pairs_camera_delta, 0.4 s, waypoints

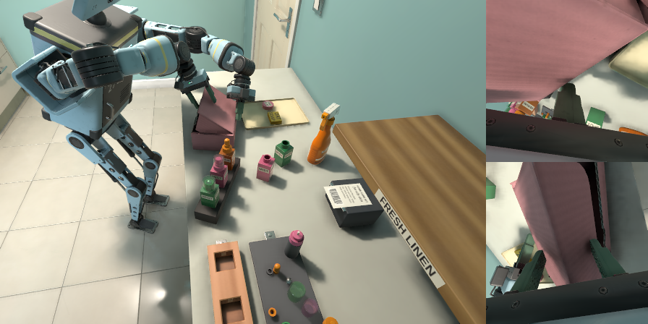R -151 -238 1040, 38 66 65, -92 23 31, 68. L -18 -186 1089, -11 99 11, 91 6 42, 0. Base. Camera 735, 4 -70 -72

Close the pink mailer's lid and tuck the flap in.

R: position x=-2 y=+22 z=+22 rotation rx=-0.1 ry=+0.3 rz=-0.2 grip=-1 | L: position x=+0 y=+0 z=+0 rotation rx=+0.0 ry=+0.0 rz=+0.1 | base forward=+0 left=+0 turn_left=+0.0
